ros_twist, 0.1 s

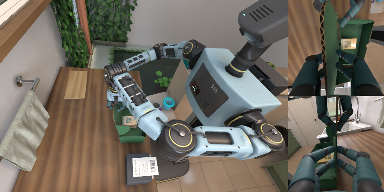R 453 -153 129, 10 98 -17, 98 -13 -17, 0, tips 19 -9 125, 19 7 124, -19 7 125, -19 -8 125. L 474 -71 180, -5 1 -100, -99 14 6, 0, tips 18 5 129, 19 -7 129, -19 -7 129, -19 5 127. Base. Camera 523 307 743, -27 -59 -76, -96 20 18

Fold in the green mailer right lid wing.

right_twist: {linear: {x: -0.009, y: 0.003, z: -0.002}, angular: {x: 0.05, y: -0.09, z: -0.01}}
right_gripper: {position: 0.000}
right_thumb: {thumb_x: 0.003, thumb_y: -0.001, thumb_z: 0.026}
right_index: {index_x: 0.000, index_y: 0.001, index_z: 0.017}
right_middle: {middle_x: 0.000, middle_y: 0.013, middle_z: 0.025}
right_ring: {ring_x: 0.000, ring_y: 0.030, ring_z: -0.017}
left_twist: {linear: {x: 0.000, y: 0.000, z: 0.000}, angular: {x: 0.00, y: 0.00, z: 0.00}}
left_gripper: {position: 0.000}
left_thumb: {thumb_x: 0.000, thumb_y: 0.000, thumb_z: 0.000}
left_index: {index_x: 0.000, index_y: 0.000, index_z: 0.000}
left_middle: {middle_x: 0.000, middle_y: 0.000, middle_z: 0.000}
left_ring: {ring_x: 0.000, ring_y: 0.000, ring_z: 0.000}
cmd_vel: {linear: {x: 0.000, y: 0.000}, angular: {z: 0.00}}
